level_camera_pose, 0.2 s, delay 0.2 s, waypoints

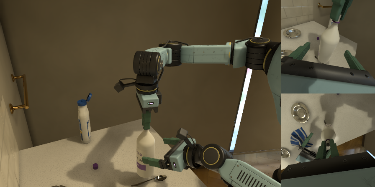R 18 420 629, -1 100 0, -19 0 98, 14. L 55 504 599, -73 35 59, 62 -2 78, 110. Camera 1588, 0 44 90, 100 0 0
R504605407499600500481500598014 L514626400427535559562498578110

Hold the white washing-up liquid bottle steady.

R504605407499600500481500598000 L501632410427534560563498578110
